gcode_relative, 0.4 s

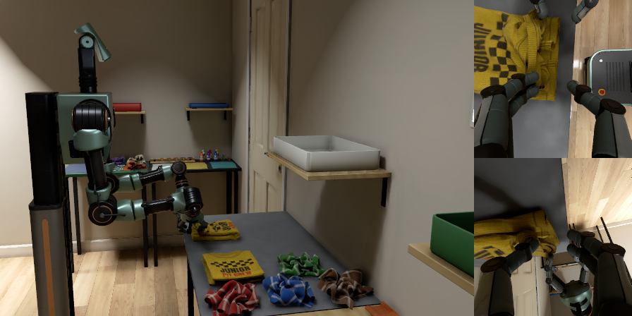R 430 -34 812, 8 68 -73, -97 22 10, 40, tips 0 -29 146, 12 28 147, -12 28 147. L 437 85 813, 12 -50 -86, -99 2 -16, 40, tips 0 29 145, 12 -28 147, -12 -28 147. Base. Camera 193 -1682 1413, 25 95 -18, 97 -25 1

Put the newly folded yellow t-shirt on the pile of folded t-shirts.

T1 G91 G1 X-13.7 Y0.1 Z-0.6 A0.7 B0.1 C0.0 S40.2
T2 G91 G1 X-13.2 Y1.4 Z0.2 A0.0 B0.0 C0.0 S40.9
